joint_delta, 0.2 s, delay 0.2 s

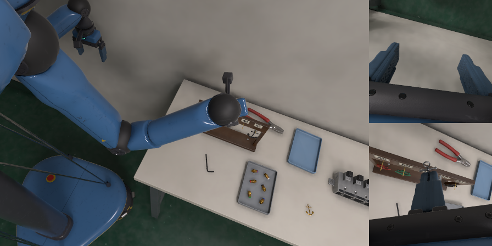R joints 74 15 117 34 -105 96, 324 -631 228, 61 -18 -78, 30 -85 43, 1. L joints -29 21 87 0 -108 29, 499 -18 73, 0 0 -100, 0 100 0, 94. Torso joints 695. Base. Camera -180 -559 898, 51 8 -85, 30 -95 10

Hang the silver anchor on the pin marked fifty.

R609452424669574551499 L500500499500500500500 B500500500
